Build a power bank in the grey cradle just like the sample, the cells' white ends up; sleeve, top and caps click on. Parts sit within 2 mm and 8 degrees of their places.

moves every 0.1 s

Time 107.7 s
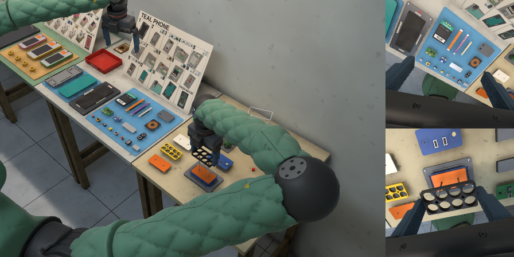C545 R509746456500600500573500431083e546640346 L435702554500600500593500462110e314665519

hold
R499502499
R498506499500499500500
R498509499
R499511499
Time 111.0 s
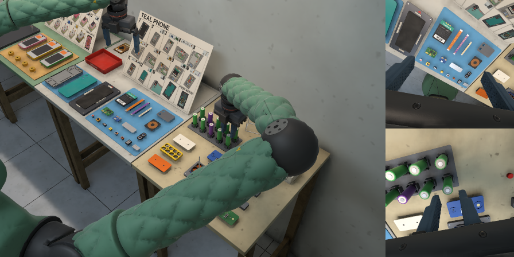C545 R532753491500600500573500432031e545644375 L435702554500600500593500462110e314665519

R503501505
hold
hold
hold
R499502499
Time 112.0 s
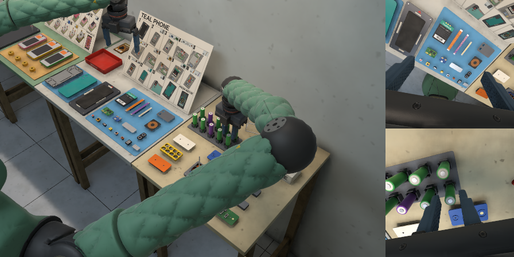C545 R533757493500600500573500432031e545646378 L435702554500600500593500462110e314665519

hold
R499498499500500500480
hold
hold
hold
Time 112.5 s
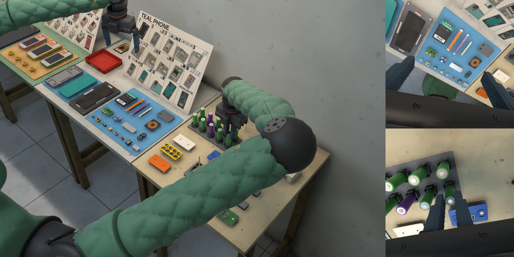C545 R534757493500600500573500432017e546646378 L435702554500600500593500462110e314665519

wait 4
R499492500
R498484500
R498471499
R497463497
R487465487
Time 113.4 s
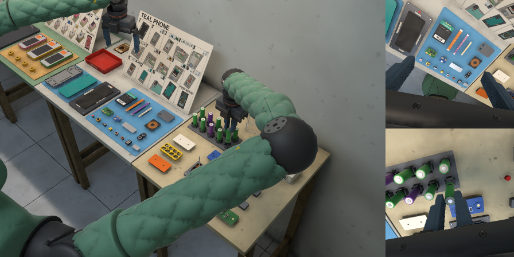C545 R533747492500600501573500432017e544643374 L435702554500600500593500462110e314665519

R476472475
R470479468
R467482465
R467484465
R467484466
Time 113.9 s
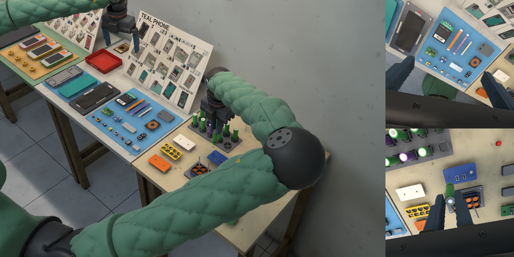C545 R518736477500600501573500432017e543636359 L435702554500600500593500462110e314665519

R468484467
R472486471
R481493480
R489500489
R495501496
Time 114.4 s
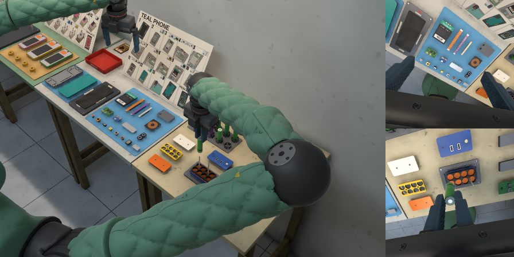C545 R506732464500600501573500432017e542633350 L435702554500600500593500462110e314665519

hold
hold
hold
hold
R499499499
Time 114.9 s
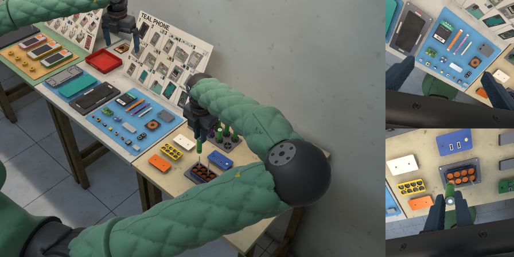C545 R506732464500600500573500432017e542633350 L435702554500600500593500462110e314665519

hold
R499500499
hold
hold
hold
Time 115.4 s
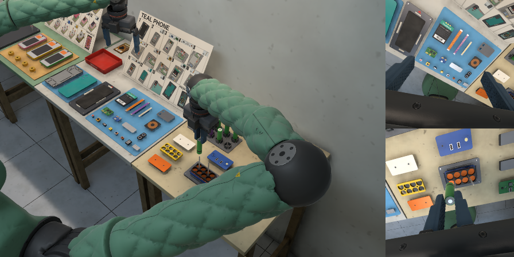C545 R506732464500600500573500432017e542634350 L435702554500600500593500462110e314665519

R498505499
R498515499
R499528499
R499535500
R499533500
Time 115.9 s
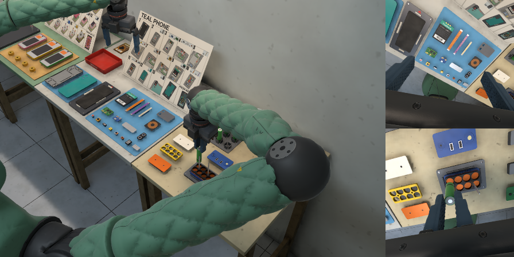C545 R505746464500600500573500432017e543636354 L435702554500600500593500462110e314665519

R499523499
R498514498
R498509499
hold
hold
